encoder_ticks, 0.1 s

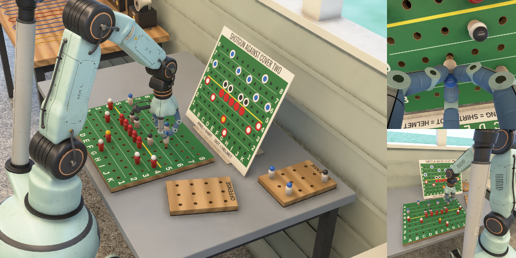R joints -20 4 124 -5 39 -26, 343 131 80, 5 3 -100, 64 77 5, 9, tips 0 -12 145, 10 5 144, -12 7 145. Torso joints 162. Base. Camera -284 -1264 1092, 39 74 -55, 89 -46 1
1819,2091,3454,1989,2494,1747,9,0,-12,145,10,5,144,-12,7,145,162,0,0,2048

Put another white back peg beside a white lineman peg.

1820,2125,3471,1977,2440,1758,19,-1,12,129,-17,-7,125,18,-13,118,162,0,0,2048
